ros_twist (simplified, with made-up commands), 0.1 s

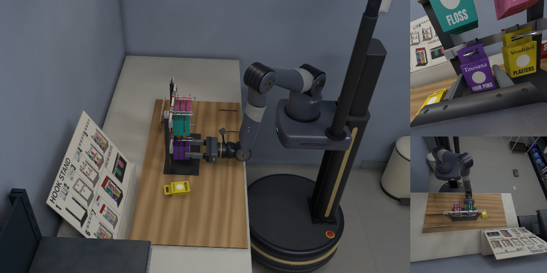R 565 265 83, 100 0 1, 0 -100 0, 66. Base. Camera 498 1584 1277, 0 -76 -65, -100 -3 3

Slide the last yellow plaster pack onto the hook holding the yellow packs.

twist: {linear: {x: -0.041, y: 0.001, z: 0.000}, angular: {x: 0.00, y: 0.00, z: 0.00}}
gripper: {position: 0.066}
cmd_vel: {linear: {x: 0.000, y: 0.000}, angular: {z: 0.00}}
